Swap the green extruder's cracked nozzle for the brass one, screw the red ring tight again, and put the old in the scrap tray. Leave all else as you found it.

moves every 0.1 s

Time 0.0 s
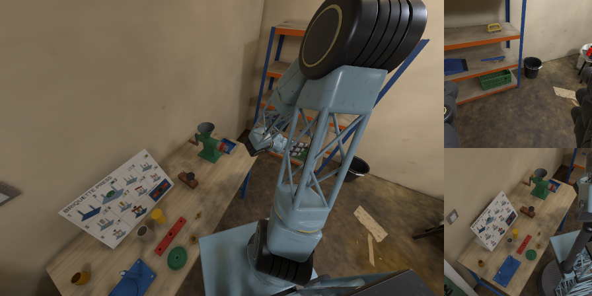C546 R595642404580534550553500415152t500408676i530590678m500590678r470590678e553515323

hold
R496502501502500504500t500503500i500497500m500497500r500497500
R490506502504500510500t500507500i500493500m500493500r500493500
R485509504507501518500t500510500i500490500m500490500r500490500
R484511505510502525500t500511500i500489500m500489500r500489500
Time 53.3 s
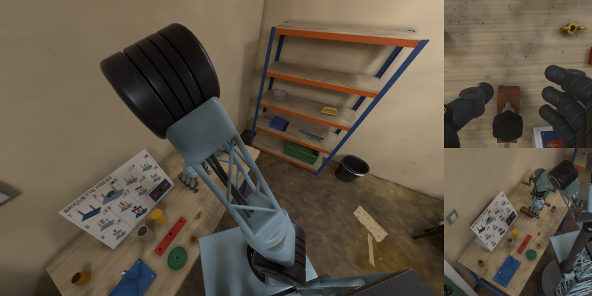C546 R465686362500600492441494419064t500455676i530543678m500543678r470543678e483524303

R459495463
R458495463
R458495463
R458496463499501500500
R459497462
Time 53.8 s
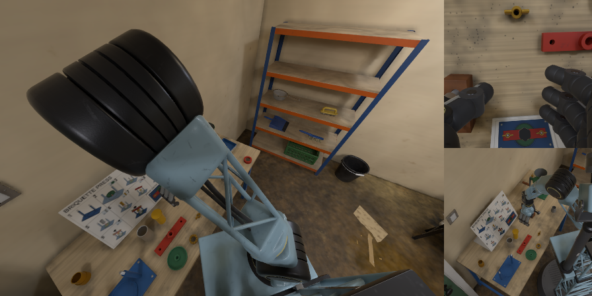C546 R443684342500600492440494420064t500455676i530543678m500543678r470543678e478524288

R459498462500501501500
R458497463e495502478
R458497463e494503479
R458498464500501501500
R458499463
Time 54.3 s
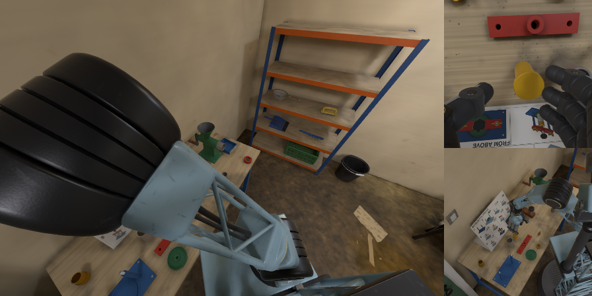C546 R421683323499600492439494421064t500455676i530543678m500543678r470543678e474525275

R458499463500501501500
R458499463500501501500
R458499463500501501500
R458499463500501502500
R458500464e488511481
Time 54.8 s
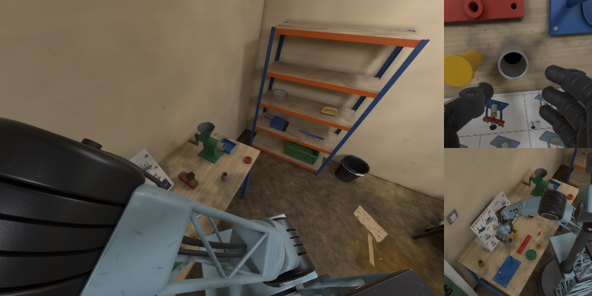C546 R399682303498600493438493422064t500455676i530543678m500543678r470543678e467531262

R458501464501501501500e487513481
R458501464501501501500
R458501463500501501500
R458501464500501501500
R457503465500501501500
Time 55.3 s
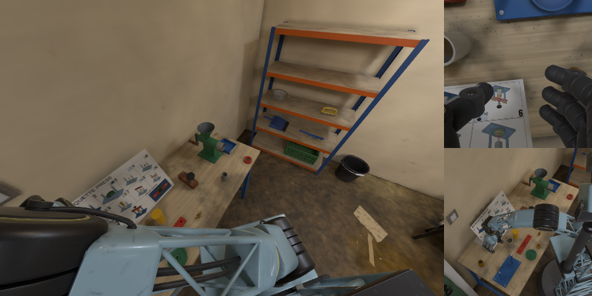C546 R377683284498600494436494423064t500455676i530543678m500543678r470543678e460539250

R457504464501501502500
R457505464
R459507465500501501500e483524485
R462511469500502501500
R469513475
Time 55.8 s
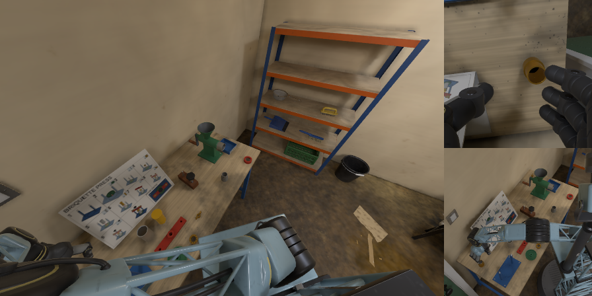C546 R356687267497600496435495425065t500455676i530543678m500543678r470543678e451553240

R479515482
R489514491
R496509498
R499502500
hold
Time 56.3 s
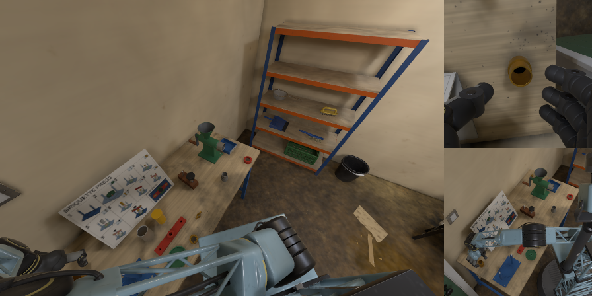C546 R351692263496600496435494425065t500455676i530543678m500543678r470543678e446560238

hold
hold
R500505499t500501500i500499500m500499500r500499500
R500510499t500502500
R499517498t500505500i500497500m500497500r500497500
R499520498t500501500i500499500m500499500r500499500
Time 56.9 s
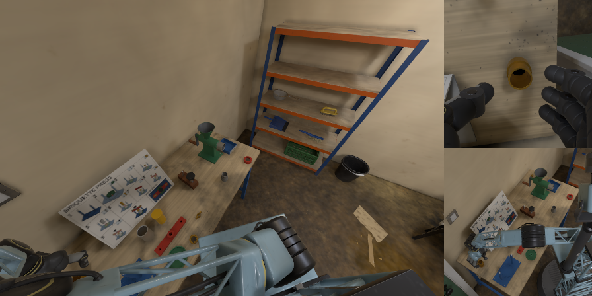C546 R351695263496600495434494425062t500456676i530542678m500542678r470542678e445562238

R500523498t500504500i500497500m500498500r500497500
R500522499t500499500i500499500m500499500r500499500e492511502
R500517499m500499500r500499500e494508503
R500512500m500501500r500501500
Rm500501500
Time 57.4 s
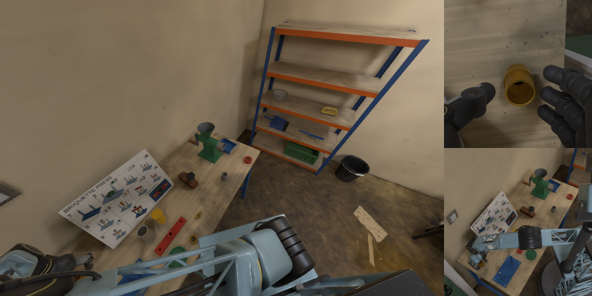C546 R350705262496600495434494425060t500457676i530540678m500541678r470540678e441567238

hold
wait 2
Rt500502500i500498500m500498500r500498500
Rt500505500i500494500m500495500r500495500
Rt500509500i500491500m500491500r500491500
R500500500t500511500i500489500m500489500r500489500
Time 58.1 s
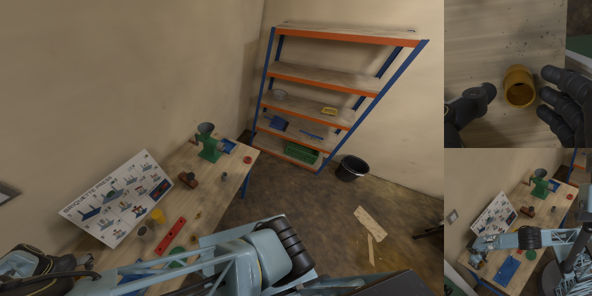C546 R350706262496600495435494425054t500460676i530536678m500537678r470537678e441567238

Rt500512500i500488500m500488500r500488500
Rt500512500i500488500m500488500r500488500
Rt500512500i500488500m500488500r500488500
Rt500502500i500489500m500501500r500488500
Rt500508497i500498499m500495498r500498499
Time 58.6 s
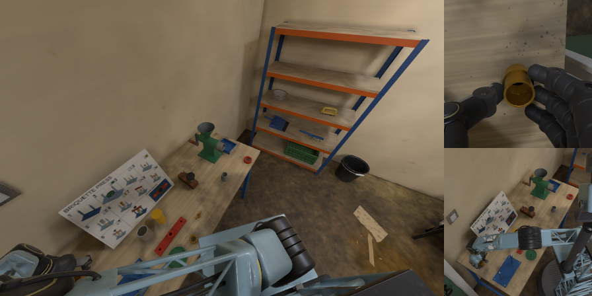C546 R350706262496600495435494425033t500472677i530519679m500528680r470520678e441567238

Rt500516493i500496497m500490496r500497497
Rt500523491i500494496m500484495r500495496
hold
Rt500520492i500493497m500480494r500494498
Rt500519493m500478494
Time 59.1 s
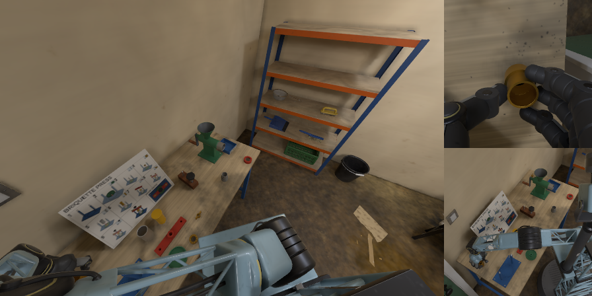C546 R350706262496600495435494425031t500476675i530517676m500530679r470513675e441567238

Ri500492498r500498500
R500498500i500493498
R500494500
R501487501
R506474506498498500500
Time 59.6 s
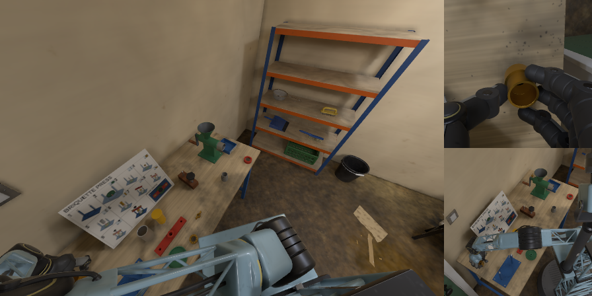C546 R350704262496600495435494425031t500477675i530517677m500531679r470511674e442566238

R513464513495494499500
R522463524490491499500
R529469532487488499500m500477493
R534475537486486500500
R536479538486486501500e513473558
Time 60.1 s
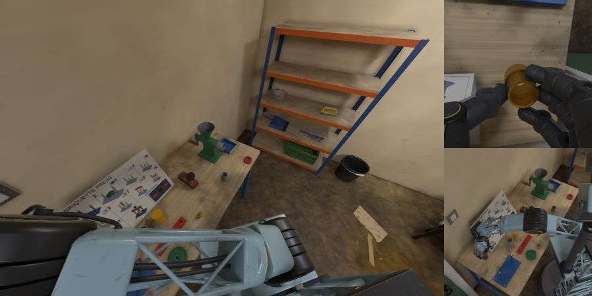C546 R362688274498598479448481416031t500477675i530517677m500531679r470511674e449550256

R537483538485487502500
R538485539486487503500
R539488539486487505500
R540489539487488506500
R541490542488490508500
